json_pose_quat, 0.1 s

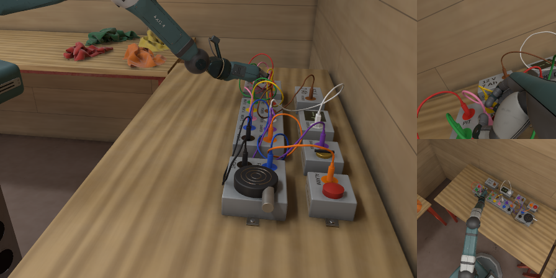R 582 -623 84, 86 -19 -47, -21 -98 0, 7, tips 18 31 106, 18 62 109, 7 44 74. Base. Camera -618 -833 481, 85 27 -46, 30 -95 0
{"arm": {"position": [0.582, -0.623, 0.084], "rotation": [0.055, 0.852, -0.090, 0.512], "gripper": 0.007, "thumb": [0.018, 0.031, 0.106], "index": [0.018, 0.062, 0.109], "middle": [0.007, 0.044, 0.074]}, "base": [0.000, 0.000, 0.000]}

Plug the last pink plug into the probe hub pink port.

{"arm": {"rotation": [0.055, 0.852, -0.089, 0.513], "gripper": 0.001, "thumb": [0.018, 0.034, 0.106], "index": [0.019, 0.056, 0.108], "middle": [0.007, 0.044, 0.075]}}
